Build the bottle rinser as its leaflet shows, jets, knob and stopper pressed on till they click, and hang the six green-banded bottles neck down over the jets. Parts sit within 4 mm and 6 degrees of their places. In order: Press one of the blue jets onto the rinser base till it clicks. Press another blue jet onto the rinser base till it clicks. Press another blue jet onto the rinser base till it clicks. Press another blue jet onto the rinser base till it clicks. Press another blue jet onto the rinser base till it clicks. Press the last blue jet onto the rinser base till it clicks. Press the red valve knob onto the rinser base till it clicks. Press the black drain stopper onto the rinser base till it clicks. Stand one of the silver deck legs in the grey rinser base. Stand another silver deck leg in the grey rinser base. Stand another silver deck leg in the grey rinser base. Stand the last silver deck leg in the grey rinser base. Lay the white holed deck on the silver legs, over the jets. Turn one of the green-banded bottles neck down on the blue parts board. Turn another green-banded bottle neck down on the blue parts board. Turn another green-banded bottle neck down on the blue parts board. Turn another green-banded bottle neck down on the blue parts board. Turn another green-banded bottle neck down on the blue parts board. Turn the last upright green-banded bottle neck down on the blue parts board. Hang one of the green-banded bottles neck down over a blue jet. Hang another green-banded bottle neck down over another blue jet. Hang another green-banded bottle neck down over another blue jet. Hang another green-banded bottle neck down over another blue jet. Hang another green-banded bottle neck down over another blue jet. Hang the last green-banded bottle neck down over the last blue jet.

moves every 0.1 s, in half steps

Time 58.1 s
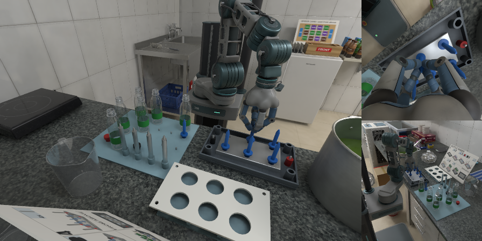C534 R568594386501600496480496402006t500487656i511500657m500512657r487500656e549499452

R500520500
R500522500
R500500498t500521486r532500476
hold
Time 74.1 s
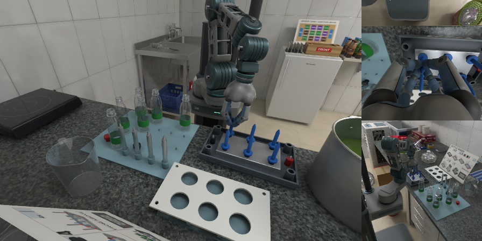C534 R550594395492600495539499408007t500489656i513500656m500514658r488500657e537502463

R500508500
R500508500
R500508500
R500510500
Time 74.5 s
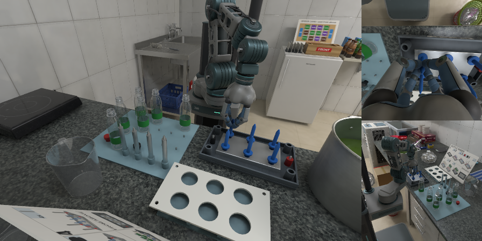C534 R550595395492600495539499408007t500489656i513500656m500514658r488500657e538502462

R500512500502500502500t500517490i476500485m501472482
R500514500t500519488i473500481m501468478r530500479
R500516500t500521486i470500478m501465475r533500476
Rt500523485i468500476m500464473r535500473
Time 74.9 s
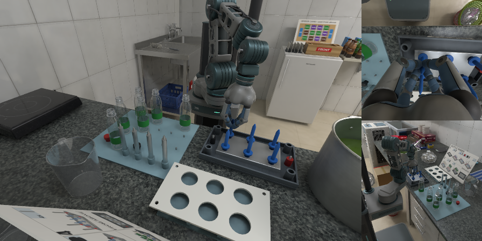C534 R550595395491600496539499408006t500489656i513500656m500514658r488500657e538501461

R498516500i468500477
Rt500522486r535500474
Rm500464474
hold
R500500498500500500500
hold
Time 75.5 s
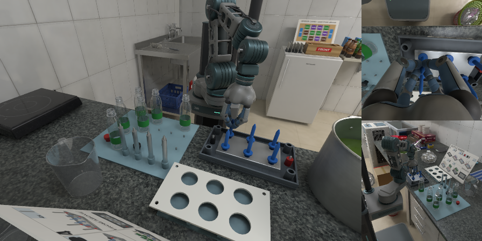C534 R550595395492600496539499408006t500489656i513500656m500514658r488500657e538502461

hold
hold
hold
R500500500
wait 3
Ri469500478m500465475r534500475
Rt500511494i484500491m500482490r517500490
Rt500499500i501500500m500501500r499500500
Rt500498500i502500500m500502500r498500500
Rt500496500i504500500m500504500r496500500
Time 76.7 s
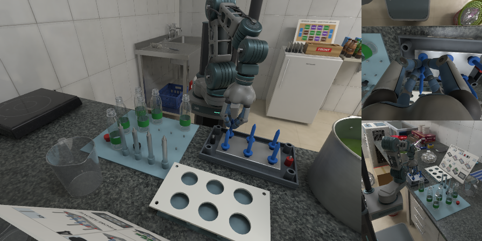C534 R550595395492600495539499408011t500486657i515500657m500516658r486500658e538502462

Rt500494500i506500500m500505499r493500499
Rt500493500i507500500r493500499
Rt500495501i503500501r496500500
Rt500498501m500501500
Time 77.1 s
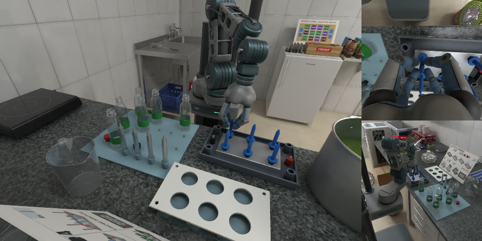C534 R550595395491600495539499408022t500480657i521500657m500521657r479500657e538502461

R500490500
R500476498t500498500i501500500m500502500r498500500
R492456497501500496500t500489500i511500500m500511500r489500500
R479436496503502492500
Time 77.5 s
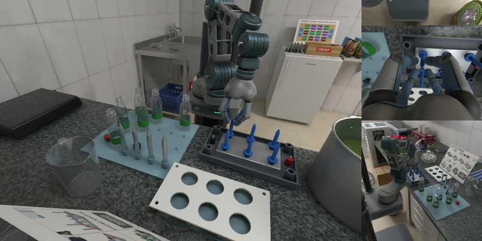C534 R549589394493600496539499408033t500474657i525500657m500526657r474500657e537502463

R447436496503500490500
R406450493503496492500
R374464491503488496500
R364470489504478498500
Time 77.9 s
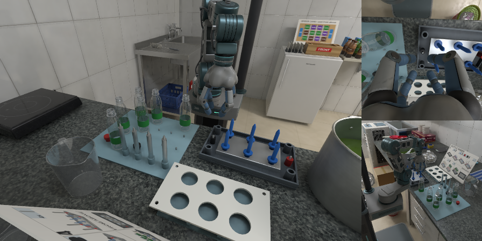C534 R529578393499600498544498410044t500469658i531500657m500532657r469500657e532503466

R364472491502468500500
R364472491500460500500
R362472491498452502500
R362472491495446505500
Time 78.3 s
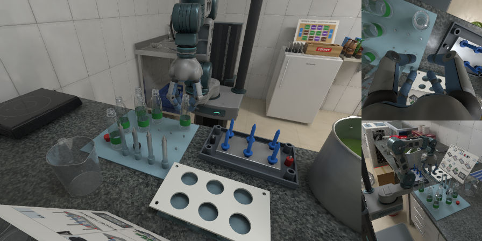C534 R500572391500600497569498428044t500469658i532500657m500532657r468500657e523501462

R362476493495442507500
R363482499497440506500
R361490503499440506500
R362496505499440506500
